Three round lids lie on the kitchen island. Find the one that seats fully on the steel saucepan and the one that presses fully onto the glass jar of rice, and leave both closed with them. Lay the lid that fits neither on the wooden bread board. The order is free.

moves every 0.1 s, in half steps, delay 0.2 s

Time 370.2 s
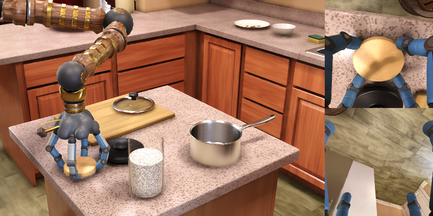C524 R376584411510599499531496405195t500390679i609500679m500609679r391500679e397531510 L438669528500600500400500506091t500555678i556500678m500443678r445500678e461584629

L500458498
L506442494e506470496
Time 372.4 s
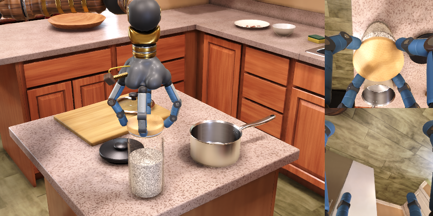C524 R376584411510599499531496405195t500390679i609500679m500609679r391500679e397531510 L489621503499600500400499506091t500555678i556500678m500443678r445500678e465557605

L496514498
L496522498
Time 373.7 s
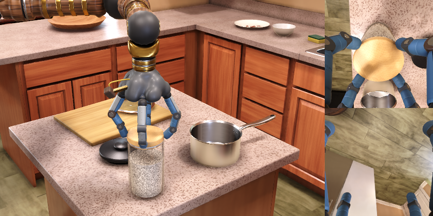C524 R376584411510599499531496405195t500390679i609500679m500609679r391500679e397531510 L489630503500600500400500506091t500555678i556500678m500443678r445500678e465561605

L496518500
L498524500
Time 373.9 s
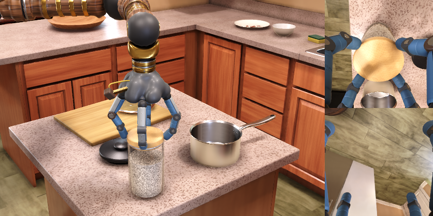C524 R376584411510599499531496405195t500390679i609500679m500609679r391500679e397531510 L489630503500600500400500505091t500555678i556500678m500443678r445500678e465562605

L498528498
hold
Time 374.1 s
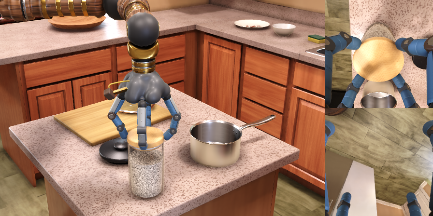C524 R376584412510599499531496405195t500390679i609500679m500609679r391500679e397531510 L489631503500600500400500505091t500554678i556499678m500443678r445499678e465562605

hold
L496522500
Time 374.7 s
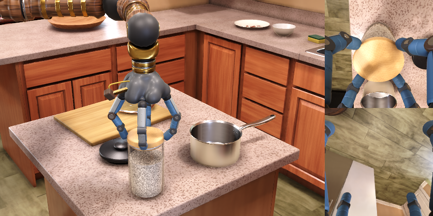C524 R376585411510599499531496405195t500390679i609500679m500609679r391500679e397532510 L489631503500600500400500506091t500554678i556500678m500443678r445500678e465563605

Lt500501500i501500500m500499500r500499500
Lt500501500m500499500r499500500
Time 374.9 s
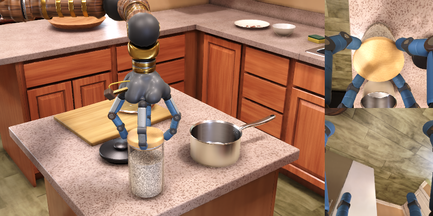C524 R376585411510600499531496405195t500390679i609500679m500609679r391500679e397531510 L489631503500600500400500505091t500555678i556500678m500443678r444500678e465563605

Lt500501500i501500500m500499500r499500500
Lt500502500i502500500m500499500r499500500
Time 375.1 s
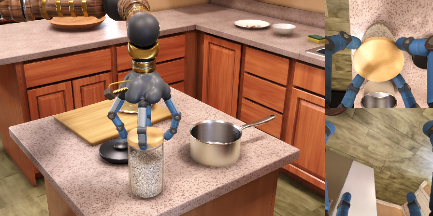C524 R376584411510599499531496405195t500390679i609500679m500609679r391500679e397531510 L489631503500600500400500506095t500556678i557500678m500442678r443500678e465563605

Lt500506500i505500500m500495500r495500500
L496498500t500512500i510500500m500489500r489500500
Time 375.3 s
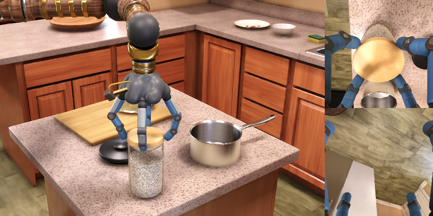C524 R376584411510599499531496405195t500390679i609500679m500609679r391500679e397531510 L489631503500600500400500506097t500557678i558500678m500441678r442500678e465563605

Lt500510501i509500501m500491501r489500501
Lm500495501r494500501
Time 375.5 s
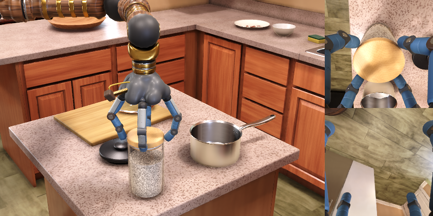C524 R376584411510599499531496405195t500390679i609500679m500609679r391500679e397531510 L489631503500600500400500506103t500561678i561500678m500438678r439500678e466563605

hold
hold
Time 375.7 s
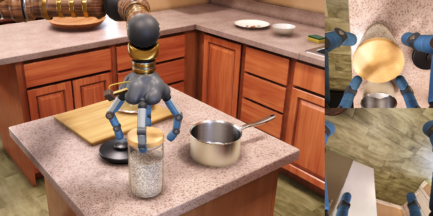C524 R376584411510599499531496405195t500390679i609500679m500609679r391500679e397531510 L489631503500600500400500506117t500568679i567500679m500431679r431500679e465563605

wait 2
L496490500
L496478500t500497500i497500500m500503500r503500500
L498458498t500492500i492500500m500508500r508500500e499478490
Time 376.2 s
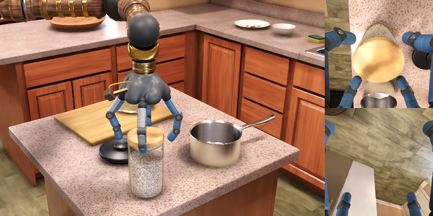C524 R376584411510599499531496405195t500390679i609500679m500609679r391500679e397531510 L489631503500600500400500506118t500569679i568500679m500431679r431500679e465563605

L498440500t500488500i488500500m500512500r512500500e498466496
L491426511498500496500t500488500i488500500m500512500r512500500e497460514
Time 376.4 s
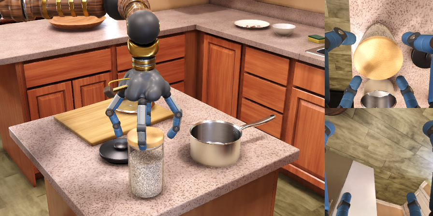C524 R376584411510600499531496405195t500390679i609500679m500609679r391500679e397531510 L489628503499600500400499506115t500567679i567500679m500432679r432500679e465562605

L484428529493500490500t500488500i488500500m500512500r513500500
L472452560491500483500t500489500i489500500m500512500r512500500
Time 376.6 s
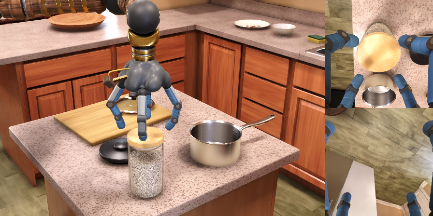C524 R376585411510600499531496405195t500390679i609500679m500609679r391500679e397531510 L489621503500600500400500506100t500559679i559500679m500440679r440500679e465558605

L459482585489500479500t500493498i490500497m500510497r511500497
L454506595489500483500t500498500i498500500m500502500r502500500e479508619
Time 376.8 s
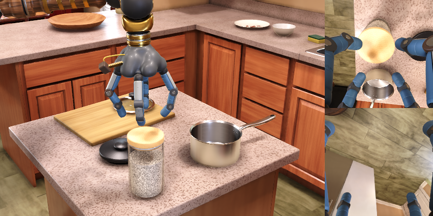C524 R376585411510599500531496405195t500390679i609500679m500609679r391500679e397531510 L487614507505600496400505505085t500552679i553500679m500447679r447500679e465553610

L456524593493500488500t500497499i496500499m500504499r504500499e476516606
L461544583t500489497i485500496m500515496r515500496e477528586
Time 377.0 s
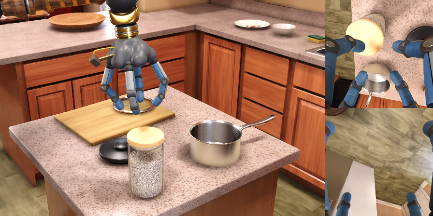C524 R376584411510599500531496405195t500390679i609500679m500609679r391500679e397531510 L483613518514599492401514505074t500547678i546500678m500453678r454500678e463553623

L464558572502500504500t500499501i499500501m500501501r501500501e478534571
L468568566505500510500t500497500i496500499m500504499r505500499
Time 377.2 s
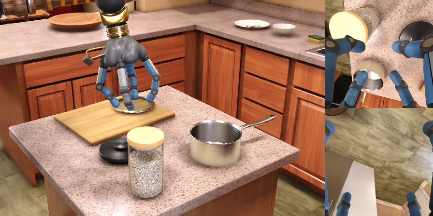C524 R376584412510599499531496405195t500390679i609500679m500609679r391500679e397531510 L479616528518598490402519505072t500546678i546500678m500454678r455500678e461554636

L472572564507500514500t500505502i508500503m500493503r492500503
L474576560509500515500r495500501
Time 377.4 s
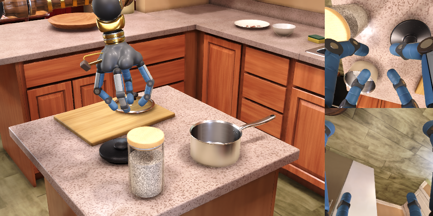C524 R376584411510600499531496405195t500390679i609500679m500609679r391500679e397531510 L475624536516598490402517505063t500542678i540500677m500459677r460500677e458557645

L473574554511500513500e488538527
L477566543509500513500e491528517
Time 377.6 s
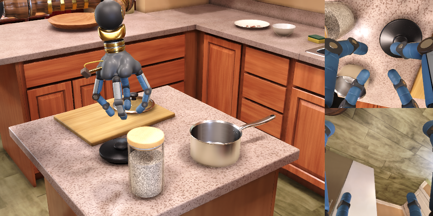C524 R376584411510600499531496405195t500390679i609500679m500609679r391500679e397531510 L472632543511599493401511505067t500544678i543500678m500457678r458500678e456563651

L482552533507500512500t500501500
L487534521506500508500
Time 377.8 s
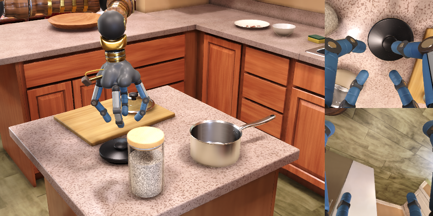C524 R376584412510599499531496405195t500390679i609500679m500609679r391500679e397531510 L470640549506600496400506506071t500545679i546500679m500455679r455500679e454567654

L493518512504500504500
L494508506
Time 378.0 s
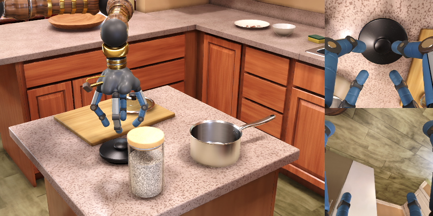C524 R376585412510599499531496405195t500390679i609500679m500609679r391500679e397531510 L468646552502600498400502506071t500546679i546500679m500455679r454500679e453570656

hold
hold
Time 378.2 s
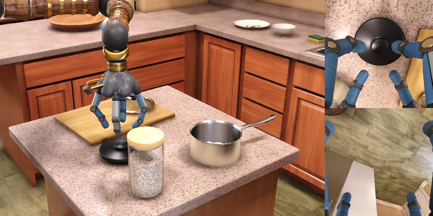C524 R376584411510599499531496405195t500390679i609500679m500609679r391500679e397531510 L468648553501600500400501506072t500546679i546500679m500455679r454500679e453571657

hold
L498506498t500497500i496500500m500504500r503500500
L498518498t500495500i494500500m500506500r505500500
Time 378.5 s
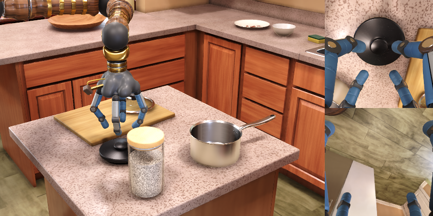C524 R376584411510599499531496405195t500390679i609500679m500609679r391500679e397531510 L468648554501600500400501506072t500546679i546500679m500455679r454500679e452571657

L498536500t500495500
L498552500500498502500t500499500i498500499m500502499r501500500e501530490
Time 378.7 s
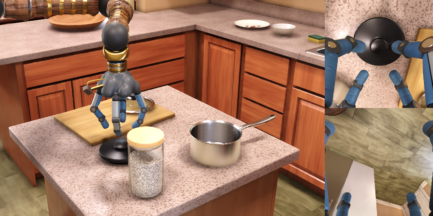C524 R376584411510599499531496405195t500390679i609500679m500609679r391500679e397531510 L468648554501600500400501506070t500545679i546500679m500455679r455500679e452571657

L498556500t500495498i491500497m500509497r508500497e501528490
L498552500t500498500i499500500m500501500r502500500
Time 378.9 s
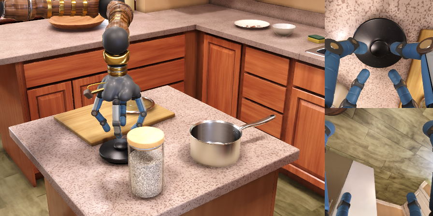C524 R376584411510599499531496405195t500390679i609500679m500609679r391500679e397531510 L468652554501600500400501506062t500542679i541500679m500459679r458500679e452574657

L498538498t500497499i495500499m500505499r505500499
L498522498t500494498i491500497m500509497r509500497
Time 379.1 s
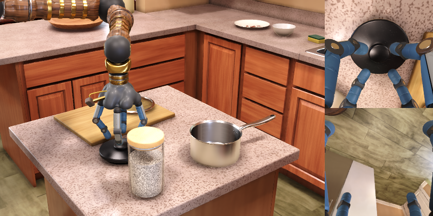C524 R376584411510599499531496405195t500390679i609500679m500609679r391500679e397531510 L468659554499600500400499505059t500541678i539500678m500462678r460500678e452577656

L496510500t500501501i502500501m500497501r499500501
L496502500r496500502
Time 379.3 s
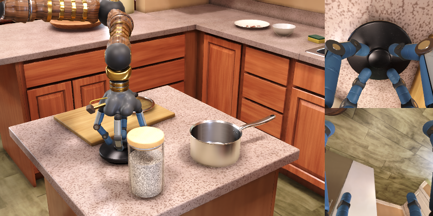C524 R376584411510600499531496405195t500390679i609500679m500609679r391500679e397531510 L468664553499600500400499505055t500539678i537500678m500464678r462500678e452580656

Li507500503m500492503r494500503
Li503500501m500497501r497500501
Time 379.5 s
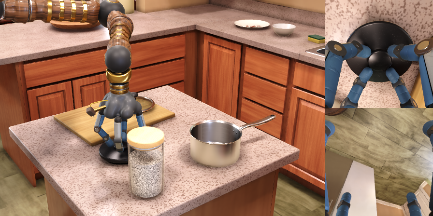C524 R376584411510599499531496405195t500390679i609500679m500609679r391500679e397531510 L468665553500600500400500505049t500536677i534500677m500467677r465500677e452581656

Lt500497500i497500500m500503500r503500500
Lt500495500i494500500m500506500r506500500
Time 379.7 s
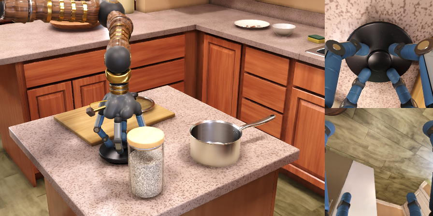C524 R376584411510599499531496405195t500390679i609500679m500609679r391500679e397531510 L468665553500600500400500505058t500539679i539500679m500461679r461500679e452581656

Lt500495500m500506500
Lt500495500i494500500m500506500r506500500
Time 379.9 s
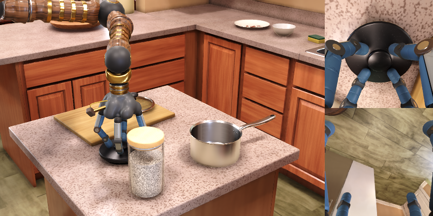C524 R376584411510599499531496405195t500390679i609500679m500609679r391500679e397531510 L468665553500600500400500505056t500538679i538500679m500462679r462500679e452581656

Lt500499500i494500500m500506500r502500500
Lt500495497i491500496m500509496r509501496
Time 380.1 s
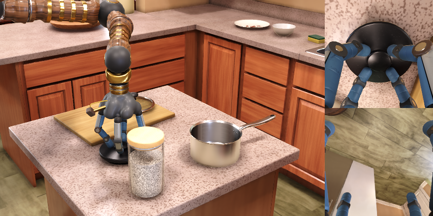C524 R376584411510599499531496405195t500390679i609500679m500609679r391500679e397531510 L468665554500600500400500505049t500535679i534500680m500466680r465499680e452581656

Lt500485492i478500488m500522488r523501488
Lt500475487i466500480m501533480r535500480
Lt500474486i464500478m501535479r537499478
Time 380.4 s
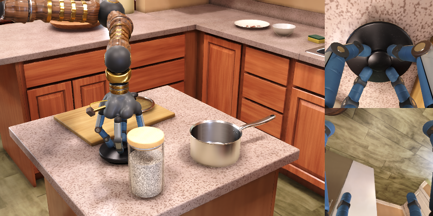C524 R376584411510599499531496405195t500390679i609500679m500609679r391500679e397531510 L468665553500600500400500505048t500535679i533500680m500467680r466500680e452581656

Li465501479
Lt500475487
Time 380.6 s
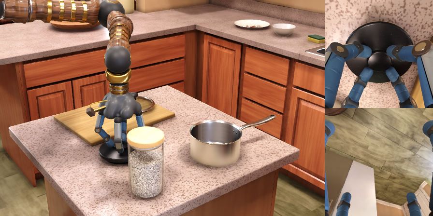C524 R376584411510600499531496405195t500390679i609500679m500609679r391500679e397531510 L468665554500600500400500505045t500533678i532499678m499469678r467501679e452581656

hold
hold
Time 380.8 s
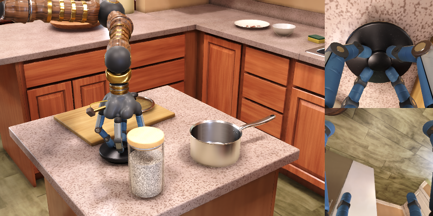C524 R376584411510599499531496405195t500390679i609500679m500609679r391500679e397531510 L468665554500600500400500505044t500533678i532499678m499469678r467500678e452581656

L498488500
L496476500
L492458508
